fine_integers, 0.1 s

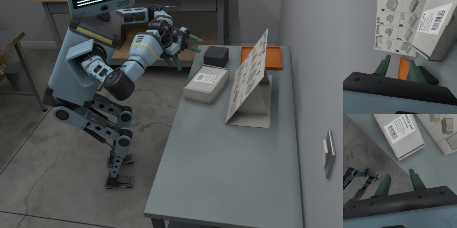R 464 -317 1003, 24 5 -97, 64 -76 12, 50. L 610 -96 972, 81 -53 -25, -21 14 -97, 50. Base. Camera 419 -1700 1832, 0 78 -62, 99 -8 -10
46376,-31674,100254,28903,10749,3822,5000,60966,-9621,97190,-10002,18590,-14319,5042,0,0,0

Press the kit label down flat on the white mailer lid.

done
